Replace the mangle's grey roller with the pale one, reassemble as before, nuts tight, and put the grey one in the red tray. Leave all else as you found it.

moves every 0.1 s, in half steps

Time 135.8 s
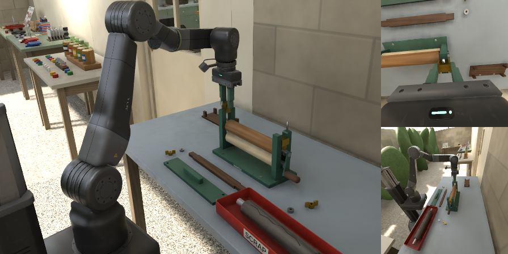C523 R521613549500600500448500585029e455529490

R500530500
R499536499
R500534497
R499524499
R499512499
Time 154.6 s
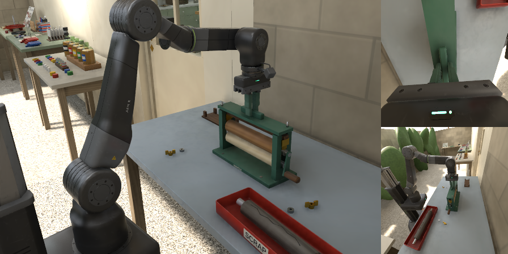C523 R539610520500600500415500448016e459527478

hold
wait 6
R499502499500500500516
hold
hold
hold
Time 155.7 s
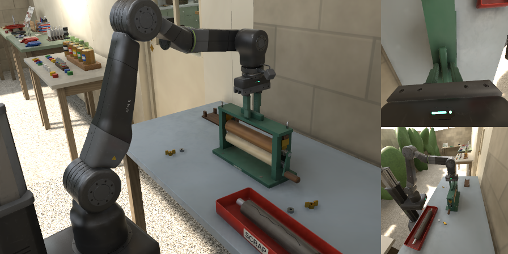C523 R539611520500600500415500448032e460527479

hold
hold
R499490496
R500468489500504500500
R506454472500514500500
R512456446501526501500
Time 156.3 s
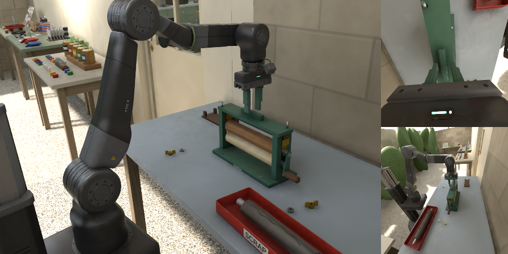C523 R539605517500600500412500452032e458526476

R517470423501538501500
R521486407500548500500
R523502403499554499500
R523514403500554500500
R523524403499554501500
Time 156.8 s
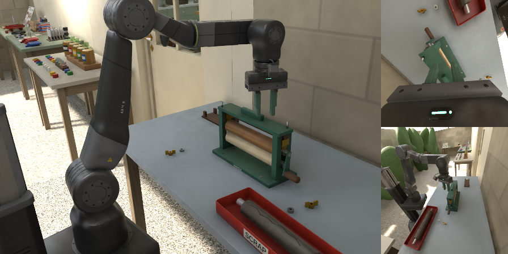C523 R545602493500600501400500494032e458523467

R521532404499554501500
R521540410499554499500
R521548413499554499500
R520556417500554500500
R517564423500554500500
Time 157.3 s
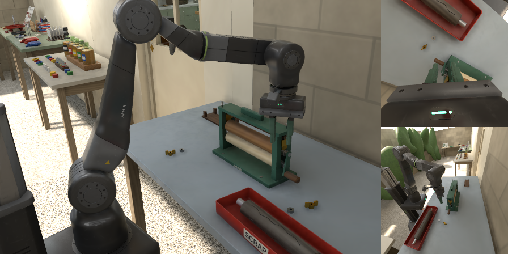C523 R551613468500600501411500545032e464525461

R515572432499552499500
R514582442497552500500
R511586454500550500500
R508588468500544500500
R503576480500530500500
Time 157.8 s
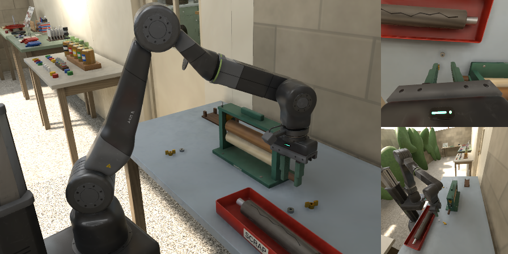C523 R554635453500600500442499581032e475530458

R500558492499514499500
R500534497499506499500
hold
hold
R497500500
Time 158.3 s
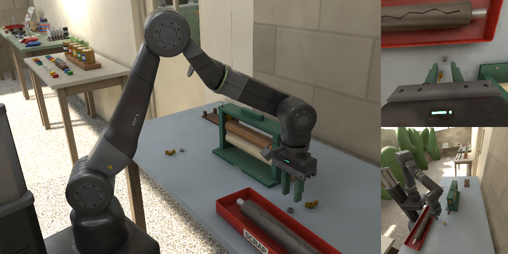C523 R555644452500600500448500585032e479532458

hold
hold
hold
R500518500
R499534501
R499544501
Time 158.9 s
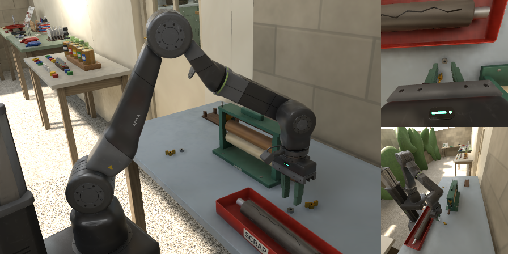C523 R554647452500600500448500585032e481533458

R499542501
R499534499
R499524499
hold
R499504501
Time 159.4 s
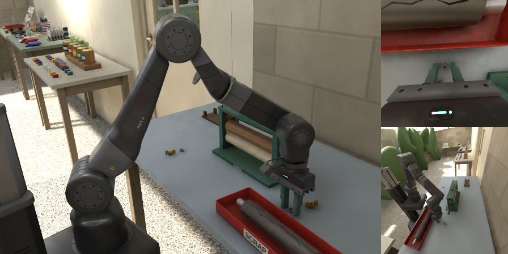C523 R554655452500600500448500585032e485536459

hold
hold
hold
R500500500500500500468
hold
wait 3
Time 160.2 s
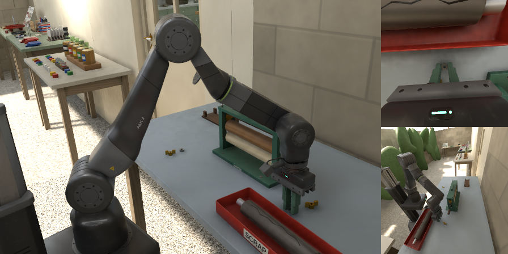C523 R554655452500600500448500585017e485536459

hold
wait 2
R499488501
R499462501
R500434508
R501414518
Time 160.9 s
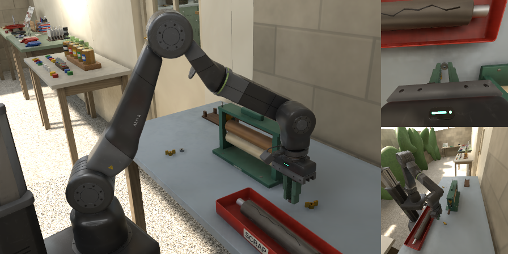C523 R555644453500600500448500585017e481533458

R502406531
R504408541
R505414551
R506420561
R509424567
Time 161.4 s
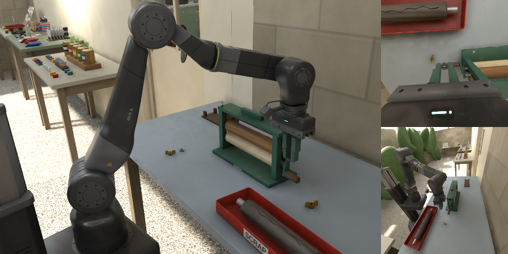C523 R556620467500600500448500585017e471528461

R509430572
R509436575
R508442581
R509454578
R507468568
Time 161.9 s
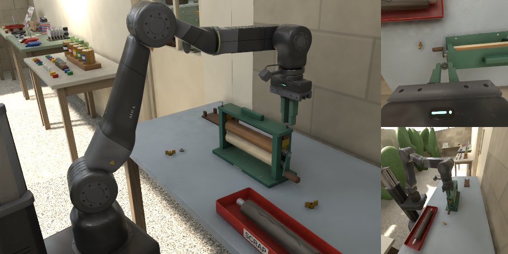C523 R559604487500600499448500585017e470529468

R506484550
R504500530
R503510514
R500506506
hold
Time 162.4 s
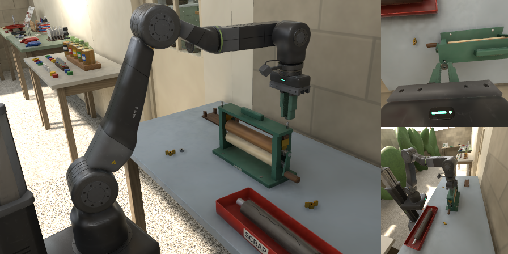C523 R560603494500600500448500585017e472530472

hold
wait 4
R499504499
R500508500
R500510500
R499512501
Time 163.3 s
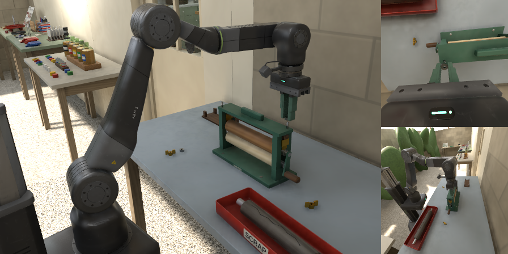C523 R560604494500600500448500585017e472530472

R499512501
R499512499
R499512499
R500512500
R500512500
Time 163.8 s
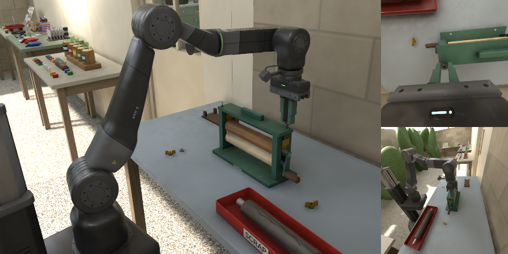C523 R561607494500600500448500585017e472531472

R497510500
R497510500
R499512499
R500512500
R500512500
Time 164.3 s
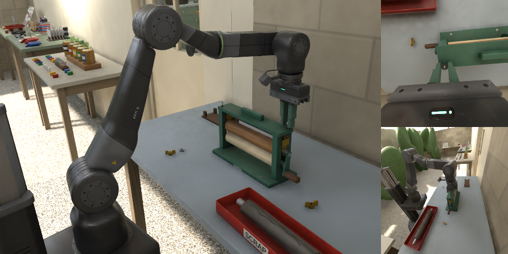C523 R561610494500600500448500585017e473531472

hold
R497504500
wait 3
R499502499500500500517
hold
hold
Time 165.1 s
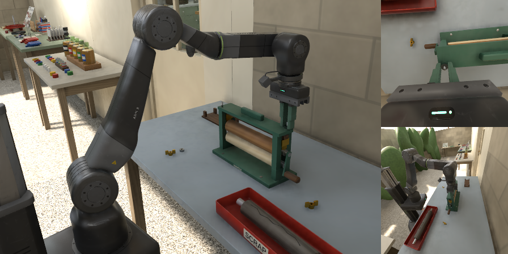C523 R560611494500600500448500585017e473531472

hold
hold
hold
R499488499
R500466494
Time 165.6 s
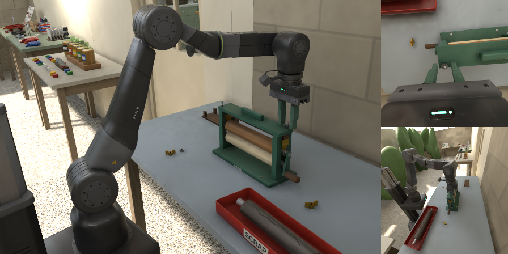C523 R560609493500600500448500585034e473531472

R503458483501504499500
R508466465500508500500
R514486445500512500500
R517512428500516500500
R517536420500520500500
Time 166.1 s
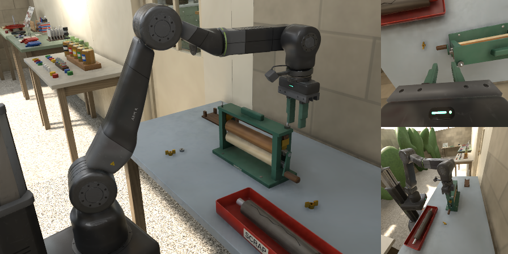C523 R564605480500600500457500590034e473530468

R517552420500520500500
R517562425500520500500
R515572432500520500500
R514578442499520499500
R512582449499520499500
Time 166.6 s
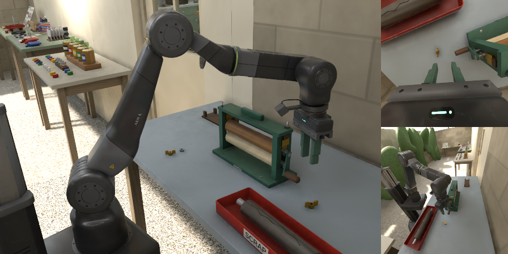C523 R568624461500600500475500597034e480533461

R508586459500520500500
R505586470500518500500
R503574483499514499500
R500554492
R500532497500502500500
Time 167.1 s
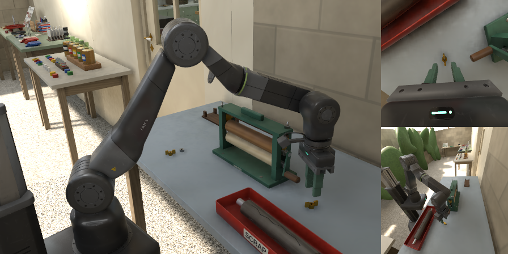C523 R570643455500600500487500599034e489539460

hold
hold
hold
hold
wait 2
R499518501500496500500
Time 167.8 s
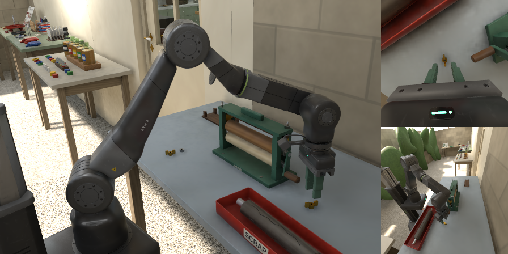C523 R570644455500600500487500599034e490539460

R499536501500492500500
R500544500500492500500
R500542500500492500500
R499534501
R497522500
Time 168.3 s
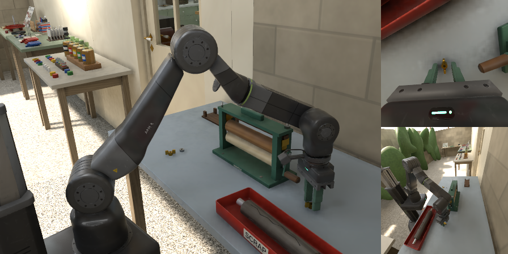C523 R570654455500600500481500598034e494543460

R497512500499498499500
hold
R499500501501500499500
hold
R499500499500500500500
hold
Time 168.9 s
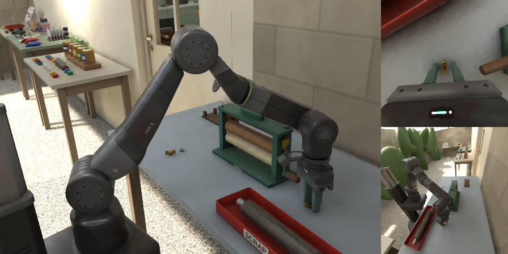C523 R570655455500600500480500598034e494543461

hold
R499502501500500500466
hold
hold
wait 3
R499496499
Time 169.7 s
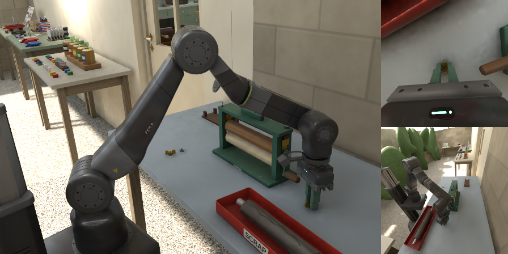C523 R570655455500600500480500598015e494543461

R500474500500498500500
R499448501500494500500
R496422510500482500500
R493408518500468500500
R491404528500462500500
